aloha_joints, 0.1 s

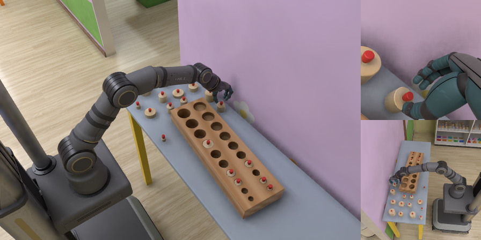R joints 4 39 4 73 -10 32 11, 658 -6 64, 0 0 -100, 100 -10 0, 30, tips 13 18 104, 20 60 105, 6 61 105. Torso joints 369. Base. Camera 38 -693 939, 35 58 -74, 83 -55 -4
[0.064, 0.673, 0.071, 1.272, -0.171, 0.554, 0.187, 0.38, 0.013, 0.018, 0.104, 0.020, 0.060, 0.105, 0.006, 0.061, 0.105, 0.369, 0.000, 0.000, 0.000]

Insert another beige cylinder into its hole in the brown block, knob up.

[0.065, 0.697, 0.067, 1.283, -0.173, 0.519, 0.190, 0.28, 0.013, 0.021, 0.104, 0.020, 0.057, 0.105, 0.006, 0.058, 0.105, 0.369, 0.000, 0.000, 0.000]
